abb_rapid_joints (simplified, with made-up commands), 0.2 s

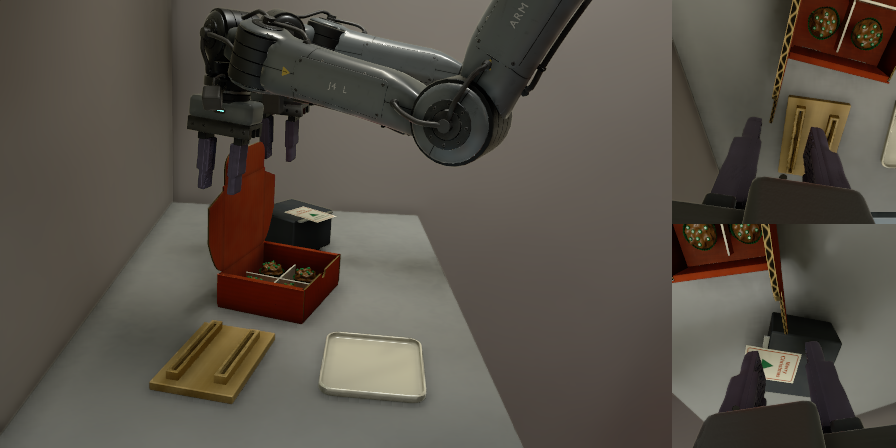R joints 22 -7 -7 81 -29 -106 -55, 535 -122 214, 1 -7 -100, 100 6 0, 34. L joints 18 -6 -10 86 -25 -104 -53, 526 123 213, 6 5 -100, -100 -4 -6, 36. Torso joints 624. Base. Camera 71 1015 475, 28 -91 -30, -95 -31 6
T_ROB_R: MoveAbsJ [22.1,-7.1,-7.5,80.7,-29.2,-105.7,-55.2], v10, fine, tool0;
T_ROB_R: g_MoveTo 34.2;
T_ROB_L: MoveAbsJ [18.5,-5.5,-9.8,86.2,-24.5,-103.8,-52.9], v10, fine, tool0;
T_ROB_L: g_MoveTo 35.7;
Set_torso [624.2];
Set_base [0.0,0.0,0.0];

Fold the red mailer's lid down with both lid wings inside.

T_ROB_R: MoveAbsJ [22.4,-10.5,-3.9,79.7,-27.8,-104.6,-55.9], v150, fine, tool0;
T_ROB_L: MoveAbsJ [21.2,-9.9,-3.0,81.8,-25.2,-104.6,-58.8], v150, fine, tool0;
Set_base [0.0,-0.2,0.0];
